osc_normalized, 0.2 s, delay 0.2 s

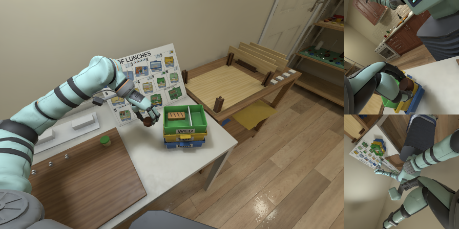R 140 -452 630, 38 83 41, -28 53 -80, 81, tips 13 -10 103, 18 89 104, 3 90 105. L 412 205 188, -2 -10 -100, 6 99 -10, 31, tips 13 -17 104, 20 -61 105, 6 -61 105. Base. Head 16 42. Camera 135 22 571, 63 21 -75, 28 -96 -3

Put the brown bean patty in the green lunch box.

[0.000, -0.002, -0.001, 0.000, 0.000, 0.000, -1.00, 0.000, 0.000, 0.000, 0.000, 0.000, 0.000, 0.000, 0.000, 0.000, 0.119, -0.209, 0.038, -0.001, -0.002, -0.093, 0.60, 0.000, 0.000, 0.000, 0.000, 0.000, 0.000, 0.000, 0.000, 0.000, 0.000, 0.000, 0.000, 0.000, 0.000]
